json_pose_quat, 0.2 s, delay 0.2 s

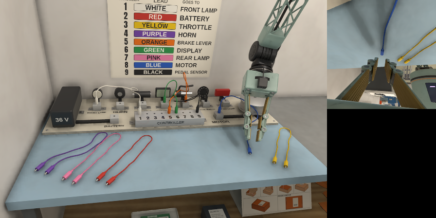R 538 292 922, -63 25 -74, -37 -93 0, 26. Base. Camera -120 771 1414, 86 -17 -49, -16 -99 6
{"arm": {"position": [0.538, 0.292, 0.922], "rotation": [0.068, -0.915, 0.176, 0.356], "gripper": 0.026}, "base": [0.000, 0.000, 0.000]}

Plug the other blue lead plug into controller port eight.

{"arm": {"position": [0.539, 0.292, 0.906]}}
